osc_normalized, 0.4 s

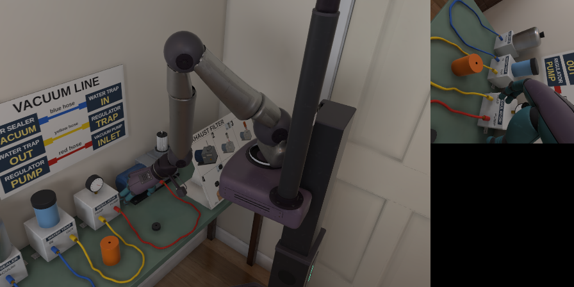R 420 204 178, 42 -22 -88, 48 88 1, 68, tips 15 5 124, 24 88 125, 6 88 125, -10 40 66, -21 39 59. Base. Camera -244 902 1015, 40 -74 -54, -86 -51 6

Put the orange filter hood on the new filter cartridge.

[-0.123, 0.551, -0.168, -0.013, -0.006, 0.285, -0.48, 0.000, -0.011, 0.000, 0.000, 0.000, 0.000, 0.000, 0.017, 0.000, 0.000, 0.000, 0.000, 0.000, 0.000, 0.000, 0.000, 0.000, 0.000]
